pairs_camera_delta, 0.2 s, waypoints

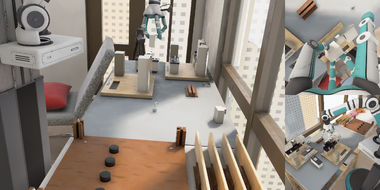R 53 -296 1423, -4 99 9, -99 -5 10, 39, tips 0 -28 146, 102 -34 138, 16 22 147, -16 22 146, -95 -31 143. Base. Camera 518, 4 -93 -37

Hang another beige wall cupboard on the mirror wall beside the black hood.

position x=-18 y=-7 z=+41 rotation rx=+0.1 ry=-1.2 rz=-0.9 grip=-15 thumb thumb_x=+0 thumb_y=+6 thumb_z=-2 index index_x=+0 index_y=+0 index_z=+0 middle middle_x=-3 middle_y=-5 middle_z=-2 ring ring_x=+3 ring_y=-5 ring_z=-2 little little_x=+0 little_y=+0 little_z=+0 | base forward=+0 left=+0 turn_left=+0.0
